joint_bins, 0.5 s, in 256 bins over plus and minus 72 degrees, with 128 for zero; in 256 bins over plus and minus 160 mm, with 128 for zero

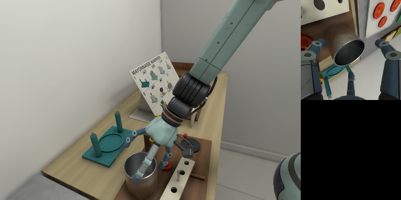R joints -27 19 126 101 14 -126, 413 301 111, 33 49 -81, 46 67 59, 131, tips 0 -74 147, 63 37 147, -63 37 147. Torso joints 287. Base. Camera 170 538 498, 56 -68 -48, -79 -61 -6

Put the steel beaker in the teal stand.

128 136 129 161 132 94 214 128 133 128 125 126 128 131 126 128 128 128 128 128
